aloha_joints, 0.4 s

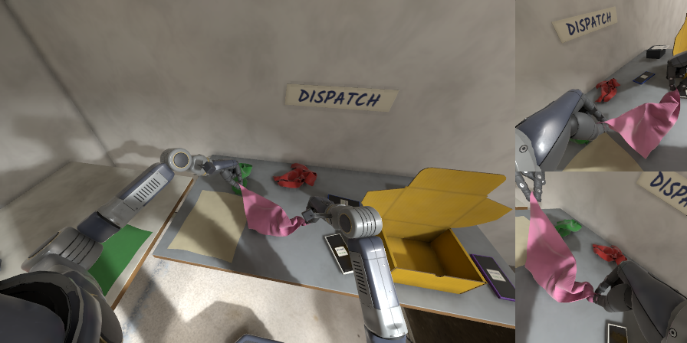R joints 19 18 -32 107 15 -78 11, 507 -92 131, 6 20 -98, 98 18 10, 0, tips 15 39 125, 17 52 126, 6 45 62, -10 43 56, -22 42 51. L joints 56 62 -75 86 86 -55 -4, 566 164 198, -1 -41 -91, -88 44 -19, 0, tips 14 -39 125, 16 -53 126, 7 -45 63, -10 -43 56, -22 -42 51. Torso joints 616. Base. Head 10 42. Camera 116 16 684, 73 13 -67, 17 -98 0
[0.979, 1.088, -1.304, 1.496, 1.494, -0.960, -0.070, 0.00, 0.014, -0.039, 0.125, 0.016, -0.053, 0.126, 0.007, -0.045, 0.063, -0.010, -0.043, 0.056, -0.022, -0.042, 0.051, 0.330, 0.317, -0.550, 1.859, 0.264, -1.359, 0.187, 0.00, 0.015, 0.039, 0.125, 0.017, 0.052, 0.126, 0.006, 0.045, 0.062, -0.010, 0.043, 0.056, -0.022, 0.042, 0.051, 0.616, 0.000, 0.000, 0.000, 0.175, 0.735]

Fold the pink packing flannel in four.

[1.173, 1.029, -1.331, 1.740, 1.375, -0.954, 0.145, 0.00, 0.016, -0.054, 0.121, 0.019, -0.038, 0.120, 0.007, -0.045, 0.062, -0.011, -0.043, 0.056, -0.022, -0.042, 0.051, 0.395, 0.336, -0.476, 1.983, 0.409, -1.457, 0.162, 0.00, 0.016, 0.052, 0.121, 0.019, 0.040, 0.121, 0.006, 0.045, 0.062, -0.010, 0.043, 0.056, -0.021, 0.042, 0.051, 0.616, 0.000, 0.000, 0.000, 0.175, 0.735]
